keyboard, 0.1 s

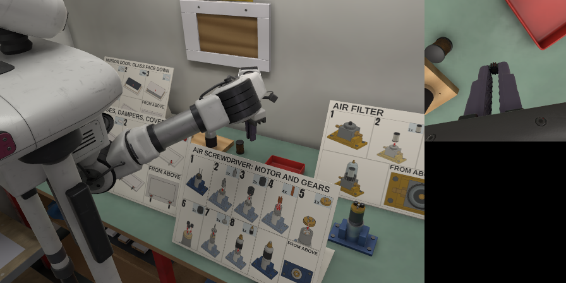R 78 687 1069, 0 100 0, 51 0 -86, 9. Base. Camera 1638, -5 55 84, 100 9 0

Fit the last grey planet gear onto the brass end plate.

> d12 r2 s20 q2 x9
